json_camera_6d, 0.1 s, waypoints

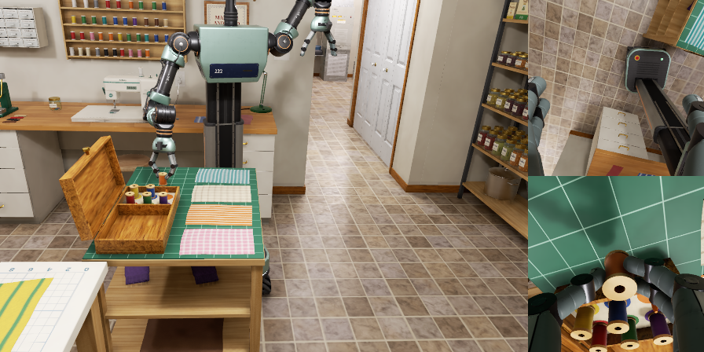R -394 -5 1613, -8 98 18, 98 12 -18, 19, tips 0 -18 145, 12 15 146, -12 22 146. L 236 -533 1791, -4 92 40, -95 9 -29, 126, tips 0 75 145, 12 -74 147, -12 -74 147. Base. Camera 1582, 3 -92 -40
{"right": {"position": [-0.394, -0.005, 1.613], "rotation": [0.201, -0.161, 0.966, 0.976, 0.117, -0.184], "gripper": 0.019, "thumb": [0.000, -0.018, 0.145], "index": [0.012, 0.015, 0.146], "middle": [-0.012, 0.022, 0.146]}, "left": {"position": [0.236, -0.533, 1.791], "rotation": [0.302, 0.389, -0.870, -0.953, 0.089, -0.291], "gripper": 0.126, "thumb": [0.000, 0.075, 0.145], "index": [0.012, -0.074, 0.147], "middle": [-0.012, -0.074, 0.147]}, "base": [0.000, 0.000, 0.000]}

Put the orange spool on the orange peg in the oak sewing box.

{"right": {"position": [-0.391, -0.029, 1.596], "rotation": [0.202, -0.163, 0.966, 0.976, 0.117, -0.184], "gripper": 0.005, "thumb": [0.000, -0.009, 0.142], "index": [0.012, 0.011, 0.144], "middle": [-0.012, 0.012, 0.144]}, "left": {"position": [0.236, -0.533, 1.791], "rotation": [0.302, 0.388, -0.871, -0.953, 0.089, -0.291], "gripper": 0.126, "thumb": [0.000, 0.075, 0.145], "index": [0.012, -0.074, 0.147], "middle": [-0.012, -0.074, 0.147]}, "base": [0.000, 0.000, 0.000]}
